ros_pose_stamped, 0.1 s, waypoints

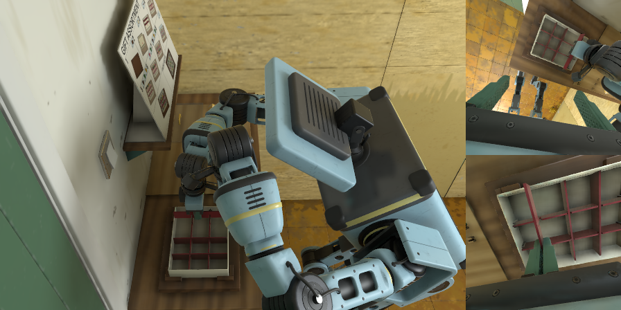R 535 -48 104, -1 0 -100, 7 100 0, 2. L 452 113 371, 3 -16 -99, 11 -98 16, 110. Camera 473 722 1150, -4 -69 -72, -100 7 -1
right_pose: {position: {x: 0.5351, y: -0.0479, z: 0.1040}, orientation: {x: -0.036, y: -0.999, z: -0.002, w: 0.005}}
right_gripper: {position: 0.0024}
left_pose: {position: {x: 0.4517, y: 0.1130, z: 0.3712}, orientation: {x: 0.995, y: 0.057, z: 0.012, w: 0.081}}
left_gripper: {position: 0.1100}

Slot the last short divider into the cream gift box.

right_pose: {position: {x: 0.5372, y: -0.0471, z: 0.0985}, orientation: {x: -0.035, y: -0.999, z: -0.004, w: 0.001}}
right_gripper: {position: 0.0001}
left_pose: {position: {x: 0.4512, y: 0.1116, z: 0.3714}, orientation: {x: 0.995, y: 0.057, z: 0.012, w: 0.081}}
